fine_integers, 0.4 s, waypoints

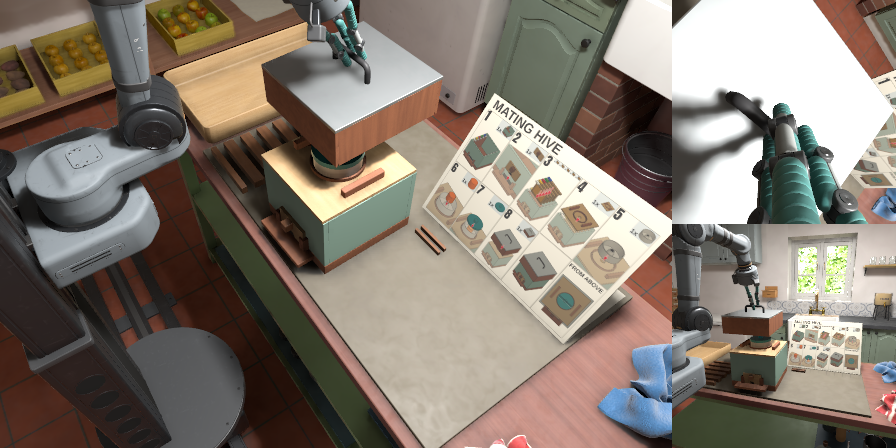R 593 -55 384, 45 2 -89, 89 3 45, 19. Camera 85 -747 942, 35 52 -78, 83 -56 0
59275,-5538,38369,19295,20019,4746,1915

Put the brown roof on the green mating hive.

53244,-10876,34369,19460,20018,4606,22
